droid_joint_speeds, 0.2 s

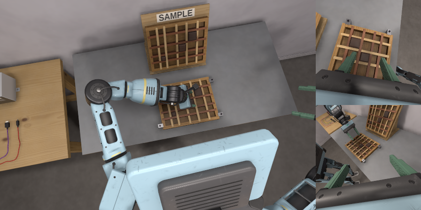R joints 78 46 -30 68 -69 102 -57, 531 -314 350, 5 82 -58, 100 -9 -3, 110. L joints 109 43 -114 116 -102 39 18, 453 93 151, 29 -48 -83, -87 -50 -1, 64. Torso joints 508. Base. Camera 159 180 1113, 21 7 -98, 32 -95 0

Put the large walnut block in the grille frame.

[0.00, 0.00, 0.00, 0.00, 0.00, 0.00, 0.00, 0.00, 0.00, 0.01, 0.00, 0.01, -0.01, 0.00, 0.00, 0.42, 0.000, 0.000, 0.000, 0.00]
